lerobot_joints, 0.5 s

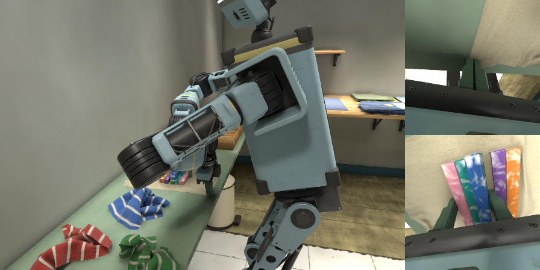R joints 94 13 -109 103 74 -71 5, 358 -8 21, -1 1 -100, 100 -1 -1, 56. L joints 79 40 -108 139 46 -72 105, 214 100 21, 0 -21 -98, -1 -98 21, 1. Torso joints 485. Base. Camera -40 988 548, 28 -90 -32, -96 -28 -3
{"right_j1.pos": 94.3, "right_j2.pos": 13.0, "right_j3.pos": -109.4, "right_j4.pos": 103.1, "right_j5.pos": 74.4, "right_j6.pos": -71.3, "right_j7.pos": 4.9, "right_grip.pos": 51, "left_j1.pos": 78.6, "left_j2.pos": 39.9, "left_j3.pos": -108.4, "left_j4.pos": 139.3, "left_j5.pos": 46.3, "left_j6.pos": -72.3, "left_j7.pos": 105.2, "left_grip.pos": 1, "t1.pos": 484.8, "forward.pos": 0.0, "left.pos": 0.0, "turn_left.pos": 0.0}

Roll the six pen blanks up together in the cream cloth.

{"right_j1.pos": 94.1, "right_j2.pos": 12.8, "right_j3.pos": -109.3, "right_j4.pos": 101.2, "right_j5.pos": 74.3, "right_j6.pos": -70.9, "right_j7.pos": 2.9, "right_grip.pos": 14, "left_j1.pos": 78.6, "left_j2.pos": 39.9, "left_j3.pos": -108.4, "left_j4.pos": 139.2, "left_j5.pos": 46.4, "left_j6.pos": -72.2, "left_j7.pos": 105.1, "left_grip.pos": 0, "t1.pos": 484.9, "forward.pos": -0.1, "left.pos": -0.1, "turn_left.pos": 0.0}
